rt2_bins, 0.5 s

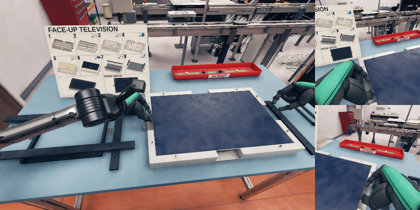R 444 -500 77, -1 55 -84, 100 -1 -2, 10, tips 15 29 124, 15 65 125, 6 43 75, -10 40 66, -21 39 60. L 441 -16 78, -1 -55 -84, -100 -2 2, 12, tips 15 -27 124, 15 -66 125, 7 -44 74, -10 -40 66, -22 -39 59. Base. Head -6 40. Camera 132 -9 445, 69 -8 -72, -10 -99 1

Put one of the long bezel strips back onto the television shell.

0 127 128 129 128 128 128 227 128 128 128 128 128 128 128 128 128 128 128 128 128 128 128 128 128 130 128 128 128 220 128 128 128 128 127 128 128 128 128 128 128 128 128 128 128 128 128 128 128 128
